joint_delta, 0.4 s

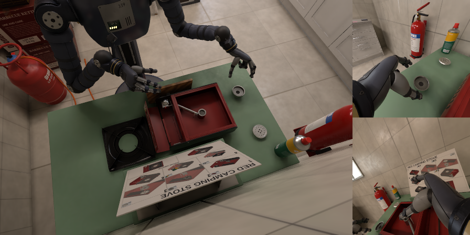R joints 12 16 -38 143 -1 -56 81, 425 38 310, 34 88 -33, 91 -22 36, 96, tips 15 -12 123, 24 105 124, 6 106 125, -10 40 66, -21 39 60. L joints -13 17 34 125 17 -65 54, 447 476 116, 58 -19 -79, -46 -88 -13, 90, tips 15 6 124, 24 -100 125, 6 -99 125, -10 -41 66, -21 -39 60. Torso joints 713. Base. Camera 821 -62 902, -35 16 -92, 41 91 1

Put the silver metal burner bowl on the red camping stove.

R500501500500500501500500t500500500i500500500m500500500r500500500l500500500 L607533402418399361525499t500500500m500500500r500500500l500500500 B500500500
